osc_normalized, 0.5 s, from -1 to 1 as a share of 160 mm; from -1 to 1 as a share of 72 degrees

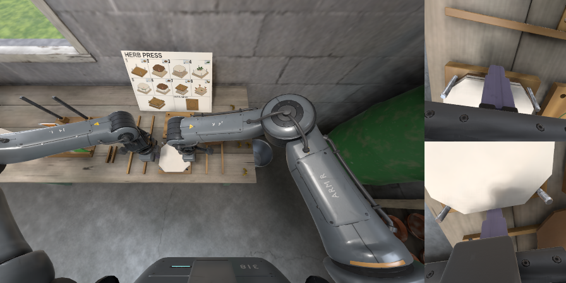R 406 94 48, 1 -1 -100, 100 0 1, 0. L 405 271 49, -1 2 -100, 100 0 -1, 0. Base. Head 0 69. Camera 216 0 728, 37 0 -93, 0 -100 0

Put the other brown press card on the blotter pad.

[0.092, -0.124, 0.205, 0.001, 0.000, 0.050, 1.00, 0.018, -0.038, 0.202, -0.005, -0.005, 0.044, 1.00, 0.000, 0.000, 0.000, 0.000, 0.000]
